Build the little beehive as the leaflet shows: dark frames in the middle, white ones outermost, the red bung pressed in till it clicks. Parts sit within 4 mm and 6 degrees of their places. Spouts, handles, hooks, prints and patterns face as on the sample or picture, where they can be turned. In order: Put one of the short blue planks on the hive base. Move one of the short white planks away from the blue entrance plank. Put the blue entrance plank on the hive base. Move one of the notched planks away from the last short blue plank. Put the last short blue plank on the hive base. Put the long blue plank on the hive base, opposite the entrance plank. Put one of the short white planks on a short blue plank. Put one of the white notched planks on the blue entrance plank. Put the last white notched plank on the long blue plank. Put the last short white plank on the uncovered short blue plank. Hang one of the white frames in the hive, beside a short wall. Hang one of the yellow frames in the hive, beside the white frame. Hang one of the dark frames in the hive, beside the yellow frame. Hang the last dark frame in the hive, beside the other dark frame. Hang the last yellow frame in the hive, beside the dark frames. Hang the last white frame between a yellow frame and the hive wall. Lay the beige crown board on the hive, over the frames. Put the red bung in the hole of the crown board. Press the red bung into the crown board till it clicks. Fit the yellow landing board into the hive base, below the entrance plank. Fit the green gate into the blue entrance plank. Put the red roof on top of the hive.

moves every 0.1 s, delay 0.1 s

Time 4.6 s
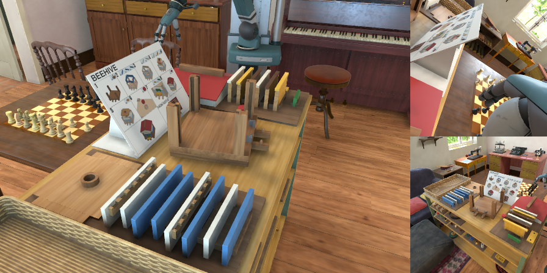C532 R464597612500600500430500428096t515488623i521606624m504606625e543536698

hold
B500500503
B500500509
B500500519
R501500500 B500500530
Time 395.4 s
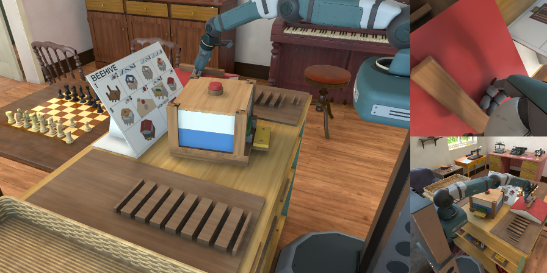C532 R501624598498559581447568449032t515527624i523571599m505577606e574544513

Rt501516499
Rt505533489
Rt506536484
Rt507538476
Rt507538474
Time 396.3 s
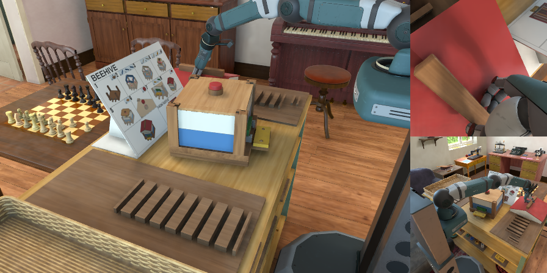C532 R501623599498559580447568449021t516542622i523576598m505581605e574544513

hold
hold
hold
R503496503
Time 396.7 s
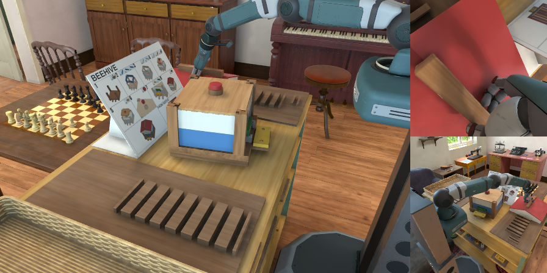C532 R501623598498560580447568449021t516542621i523576598m505581605e573544512

R504489504
R504482506
R504478506
R504479506501500500500
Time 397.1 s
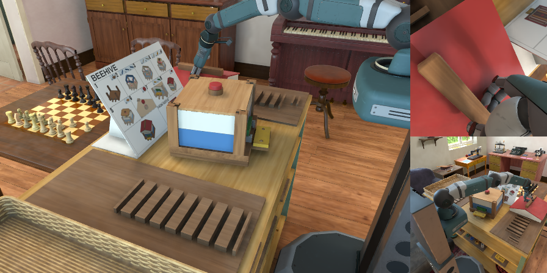C532 R501619598498560580447568449021t517545620i524579599m505583606e574540512

R503479505
R503479504
R503477503
R502480502
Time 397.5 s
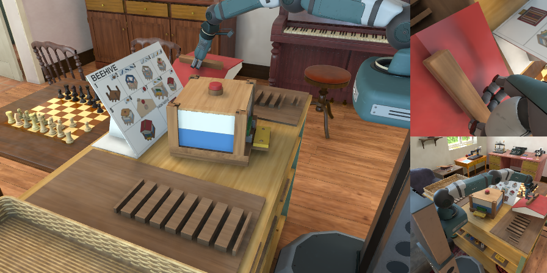C532 R502612600498559581448568449020t516547619i524582602m505584608e574536513

R501483501
R501490500
hold
hold
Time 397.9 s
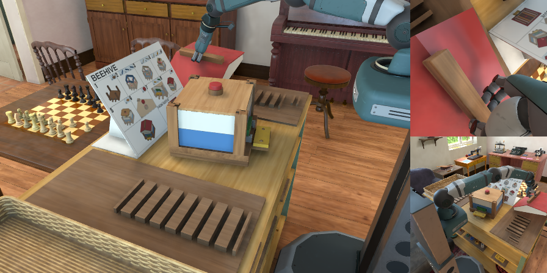C532 R502606601498559581448568449020t516548619i524582602m505584608e575532512

hold
R505489495
R511477490500499499500
R518465485
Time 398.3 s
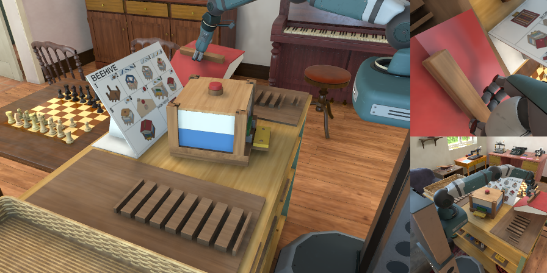C532 R504602599498559581448568449020t516548619i524582602m505584608e576524511

R522460481500499498500
R523458480499498498500
R523458480499498497500
R523458480
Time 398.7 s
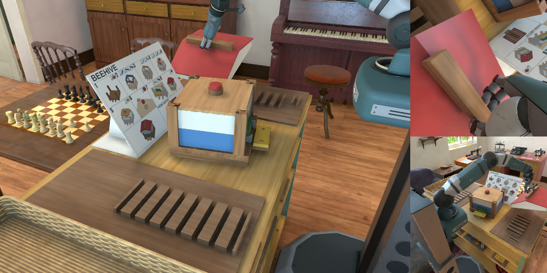C532 R513585591498559580451570447020t516548619i524582602m505584608e583503505

R523458478499499498500
R521459474499498498500
R518461469499498498500
R514466462499498499500
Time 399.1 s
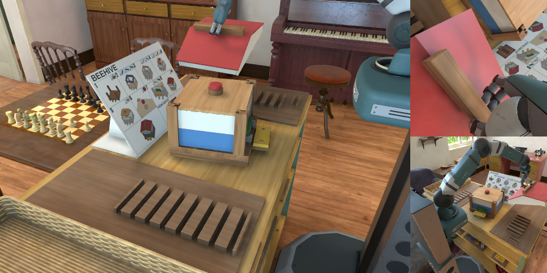C532 R521570581497560580454570445020t516548619i524582602m505585608e590490498

R511471457499497500500
R506477452499497500500
R500483448498497500500
R495490445497497500500
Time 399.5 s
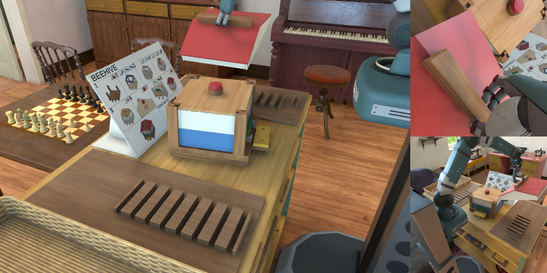C532 R524559560493562578457569442020t516548619i524582602m505585608e600475482

R492494444497496501500
R491496444498496502500
R491497443497496502500
R490498443497496501500
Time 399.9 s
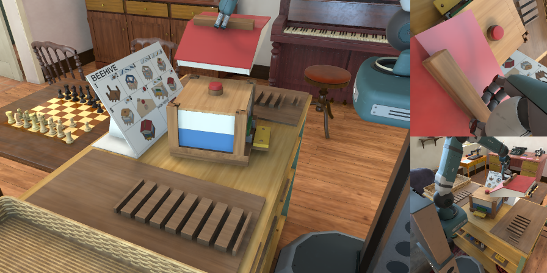C532 R521557537487564576458566437020t516548619i524582602m505585608e605469471

R490500443497496501500
R490503443496497501500
R490506442496497501500
R490510443497496501500
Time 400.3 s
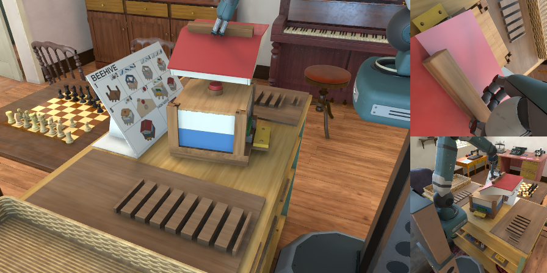C532 R517559513482567572461562432020t516548619i524582602m505585608e607467464

R490514445497496501500
R491515448497497501500
R492514454497497501500
R494510464
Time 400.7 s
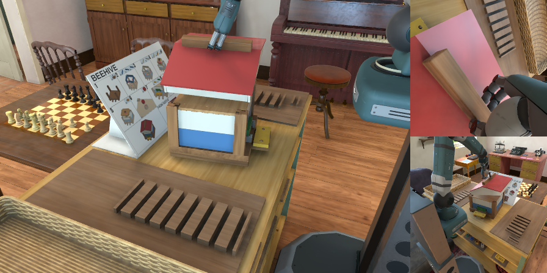C532 R513565493477570568463558428020t516548619i524582602m505585608e606467459

R495506475498498500500
R498503486
hold
hold
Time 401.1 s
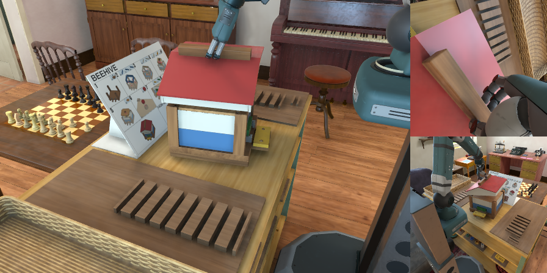C532 R512567487476571566465557426020t516548619i524582602m505585608e605467458

R500498498
hold
hold
hold
hold
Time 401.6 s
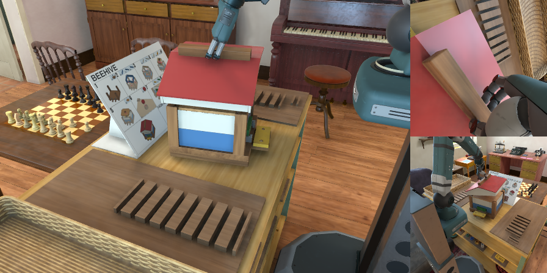C532 R512567487476571566465557426020t516548619i524582602m505585608e605467458

hold
R500502497
R500506496
R500507496
R500506497
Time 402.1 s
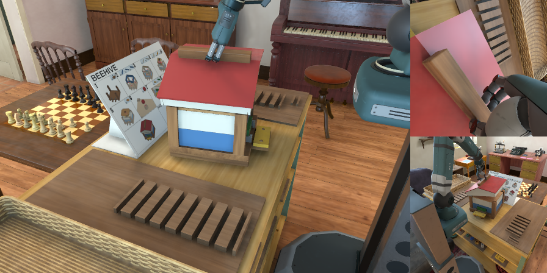C532 R511570486476571566465557426020t516548619i524582602m505585608e604467458

R500506498
R500506499
R500506499
R501505499
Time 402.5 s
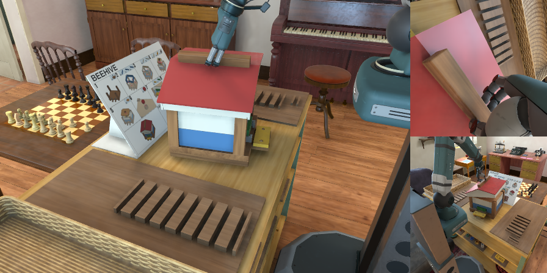C532 R511573486476571566465557426020t516548619i524582602m505585608e602468459

R501502499
hold
hold
R501503500
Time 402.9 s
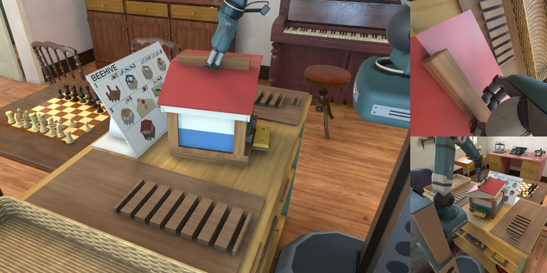C532 R511574486476571566465557426020t516548619i524582602m505585608e602468459

R501507501500501499500
R501508503
R502507505
R503506506
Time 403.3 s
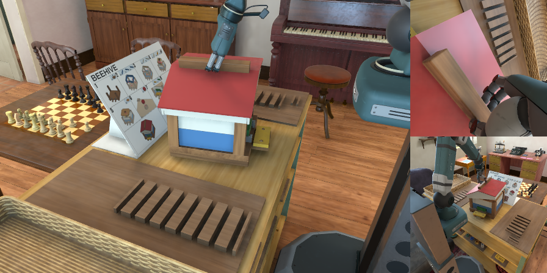C532 R512578487477571566465557426020t517548619i524582602m505584608e600469459

R503505507501500500500
R502505507
R502505507
R502505507
